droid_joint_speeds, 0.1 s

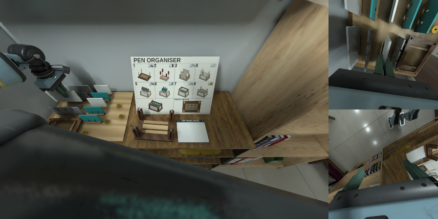R joints 18 120 29 130 -50 90 -132, 290 -321 359, 0 0 -100, 0 100 0, 110. L joints 94 83 -82 82 -91 85 -76, 409 618 118, -1 0 -100, -96 -26 1, 4. Torso joints 471. Base. Head 15 53. Camera 141 19 542, 58 15 -80, 26 -97 0

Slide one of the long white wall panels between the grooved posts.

[0.00, 0.00, 0.00, 0.00, 0.00, 0.00, 0.00, 0.00, 0.21, 0.01, 0.25, 0.32, -0.03, 0.46, 0.31, 1.00, 0.000, 0.000, 0.000, 0.00, 0.00, 0.00]
